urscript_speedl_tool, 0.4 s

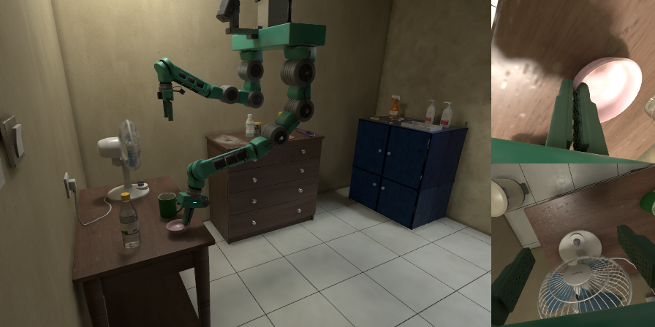R -402 255 1489, 0 100 0, 42 0 -91, 104. L -252 641 1054, -25 94 -22, -71 -33 -62, 4. Base. Camera 1381, 0 32 95, 100 0 0

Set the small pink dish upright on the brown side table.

speedl(in_tool([0.000, 0.000, 0.000, 0.00, 0.00, 0.00]), a=5) # right
rq_move(0) # right
speedl(in_tool([0.000, -0.007, 0.017, 0.00, 0.00, 0.00]), a=5) # left
rq_move(255) # left
set_base([0.000, 0.000, 0.000])
